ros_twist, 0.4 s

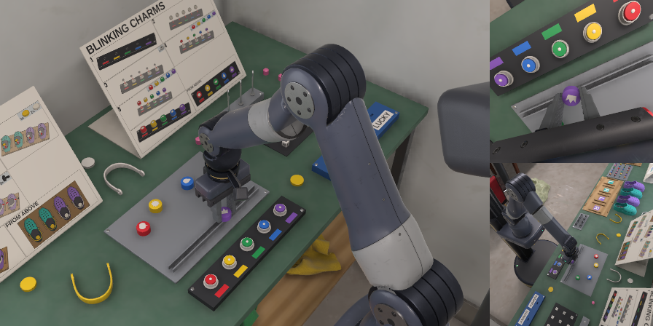R 508 -71 859, -1 1 -100, 15 99 1, 29. Base. Camera -52 570 1874, 43 -55 -71, -79 -62 0

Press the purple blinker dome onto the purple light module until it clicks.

twist: {linear: {x: -0.116, y: -0.171, z: 0.000}, angular: {x: 0.01, y: 0.00, z: 1.07}}
gripper: {position: 0.020}
cmd_vel: {linear: {x: 0.000, y: 0.000}, angular: {z: 0.000}}
